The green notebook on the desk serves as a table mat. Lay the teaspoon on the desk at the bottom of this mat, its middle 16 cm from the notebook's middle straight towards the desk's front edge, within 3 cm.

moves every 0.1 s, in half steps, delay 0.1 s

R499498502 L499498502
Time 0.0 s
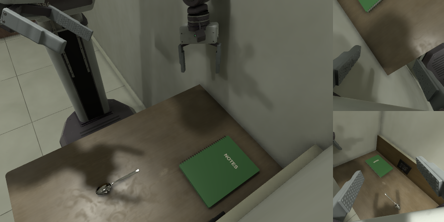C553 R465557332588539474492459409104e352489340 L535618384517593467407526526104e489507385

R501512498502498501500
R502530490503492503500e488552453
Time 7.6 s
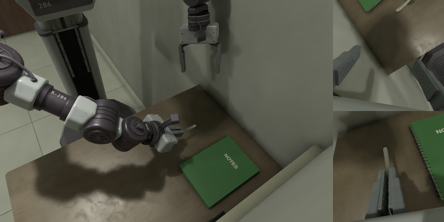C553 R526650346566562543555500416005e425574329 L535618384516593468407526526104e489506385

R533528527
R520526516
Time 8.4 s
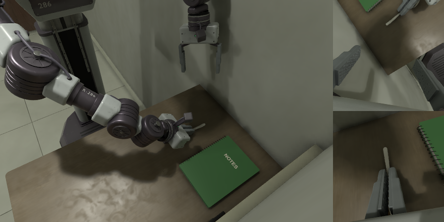C553 R534658351566562543554500416005e431581338 L535618384516593467407526526104e489506385

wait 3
R493498502
hold
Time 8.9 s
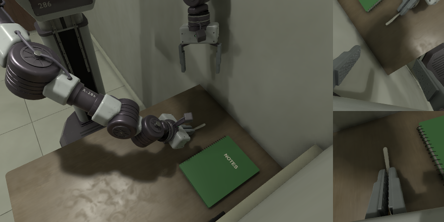C553 R533658351566562543554500416005e431581337 L535618384516593467407525526104e489506385

hold
hold
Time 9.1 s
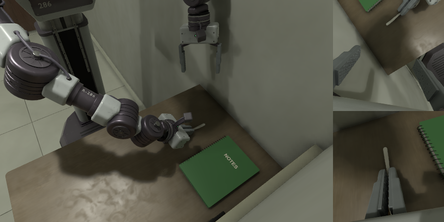C553 R533658351566562543554500416005e431581337 L535618384516593467407526526104e489506385

R496498500501500498514
hold
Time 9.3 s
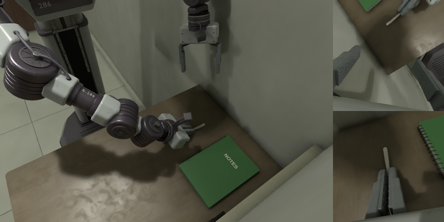C553 R533658351566561543554500416006e431581337 L535618384516593467407525526104e489506385

hold
hold
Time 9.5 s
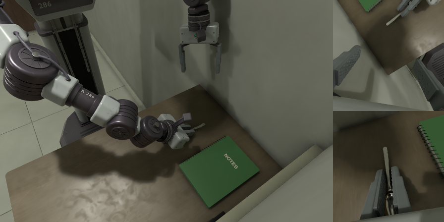C553 R533658351567561543554500416020e430581337 L535618384516593467407525526104e489506385

R496494500500500500512
R491476497
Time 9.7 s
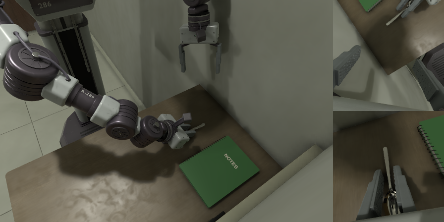C553 R533658351566561543555500416025e430581337 L535618384516593467407525526104e489506385

R482452491500500500522
R467426479
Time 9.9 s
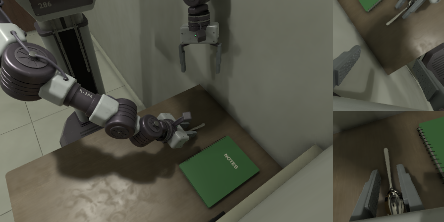C553 R532654350566561543554500416037e428578333 L535618384516593467407525526104e489506385

R453410472500500500523
R443404464
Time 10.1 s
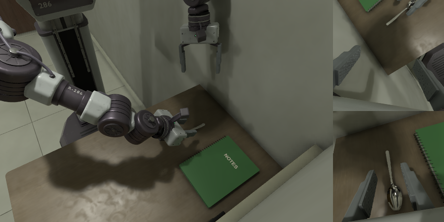C553 R528646347567561543554500416053e423571327 L535618384516593467407525526104e489506385

R439410464500500500521
R446426467
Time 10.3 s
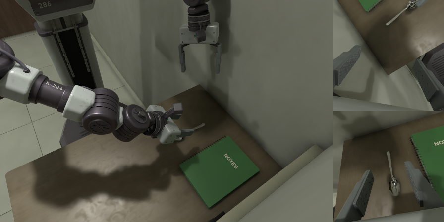C553 R522637344567561542554500416065e416563321 L535618384516593467407525526104e489506385

R458446476
R475470487
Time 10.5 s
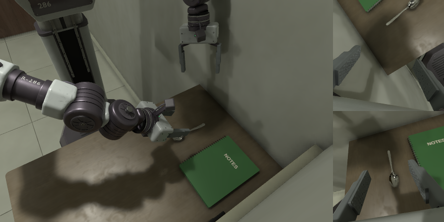C553 R517631341567561542554499416074e411559318 L535618384516593467407526526104e489506385

hold
hold
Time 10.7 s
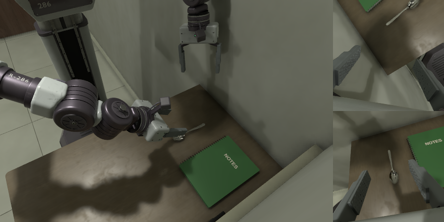C553 R516629340567561543554500416074e409558317 L535618384516593467407526526104e489506385

hold
hold
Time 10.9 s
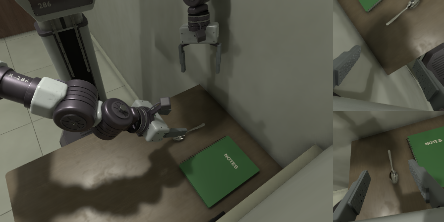C553 R516630340567561543554500416074e410558317 L535618384516593468407526526104e489506385

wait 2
R499500502
hold
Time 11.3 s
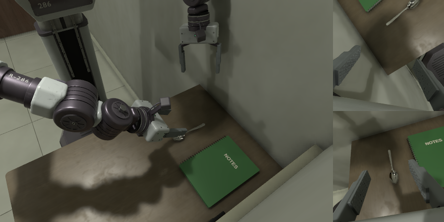C553 R516630340567561543554500416074e410558317 L535618384516593468407526526104e489506385

hold
hold
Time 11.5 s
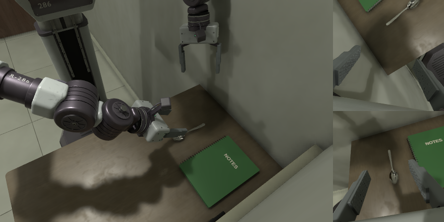C553 R516630340567561543554500416074e410558318 L535618384516593468407526526104e489506385

hold
hold
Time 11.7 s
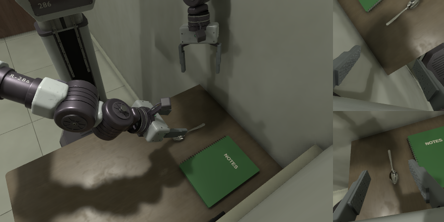C553 R516630340567561543554500416074e410558318 L535618384516593468407526526104e489506385

hold
hold
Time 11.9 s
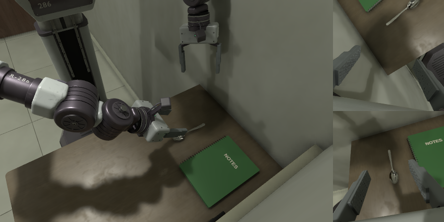C553 R516630340567561543554500416074e410558318 L535618384516593468407526526104e489506385

hold
hold
